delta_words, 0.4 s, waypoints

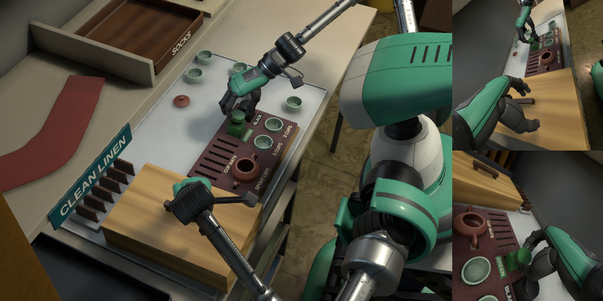R 35 962 965, -17 98 -5, -93 -18 -31, 33, tips 15 22 124, 23 70 125, 6 70 125, -10 43 56, -22 42 51. L -48 909 606, 0 100 0, 7 0 -100, 62, tips 15 -8 124, 24 -85 126, 6 -85 125, -10 -40 66, -21 -40 59. Base. Camera 1866, 0 76 65, 100 0 0

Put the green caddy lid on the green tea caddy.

R left 1 down 10 near 1 tipaway 0 close 15t500511498i499495499m500494498r500500500l500500500 L right 0 close 1t500500500i500500500m500500500r500500500l500500500 B500500500
